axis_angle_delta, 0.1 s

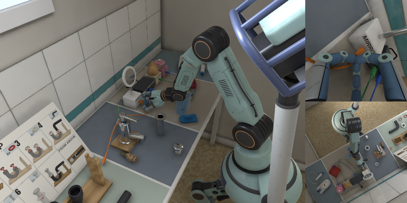R 467 -277 30, 78 -24 -57, 0 -92 39, 0, tips 0 -9 133, 5 3 131, -8 6 133. Base. Camera 199 724 855, 17 -77 -62, -98 -19 -3

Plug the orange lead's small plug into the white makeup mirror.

position: 0.9 -0.3 0.0; rotation: -0.46 -0.88 0.12 0.2; gripper: 0.3; thumb: 0.0 1.4 -1.0; index: -1.5 -0.9 -1.4; middle: 1.8 -1.2 -1.7
